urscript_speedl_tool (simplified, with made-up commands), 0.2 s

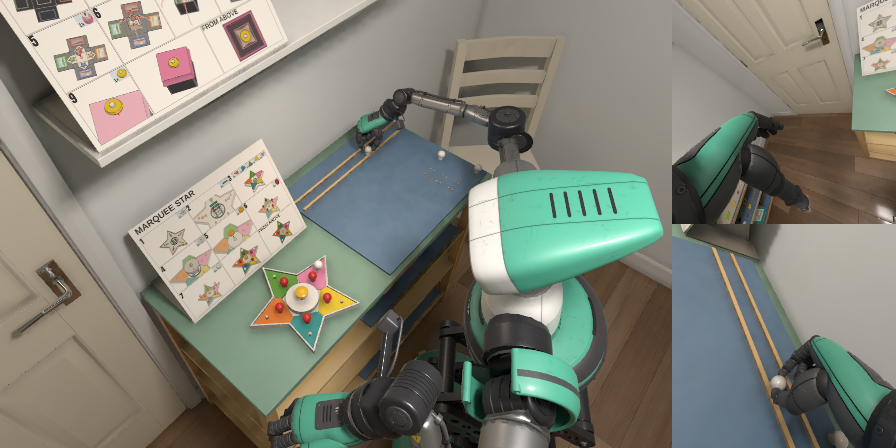R 99 1119 1217, 0 100 0, -100 0 4, 9, tips 15 28 124, 16 60 126, 7 44 72, -9 40 63, -21 39 57. L -23 731 207, 0 100 0, 100 0 -4, 96, tips 15 12 123, 21 -106 124, 4 -106 125, -13 -107 122, -28 -104 102. Base. Camera 1158, 0 78 62, 100 0 0

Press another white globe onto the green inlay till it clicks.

right: speedl(in_tool([0.020, 0.010, -0.061, 0.00, 0.00, 0.00]), a=5)
right: rq_move(255)
right: set_thumb([0.000, 0.006, -0.002])
right: set_index([0.000, 0.000, 0.000])
right: set_middle([0.000, 0.000, -0.009])
right: set_ring([-0.005, 0.000, -0.013])
right: set_little([-0.001, 0.002, -0.006])
left: speedl(in_tool([0.000, 0.000, 0.000, 0.00, 0.00, 0.00]), a=5)
left: rq_move(0)
left: set_thumb([0.000, 0.000, 0.000])
left: set_index([0.000, 0.000, 0.000])
left: set_middle([0.000, 0.000, 0.000])
left: set_ring([0.000, 0.000, 0.000])
left: set_little([0.000, 0.000, 0.000])
set_base([0.000, 0.000, 0.00])
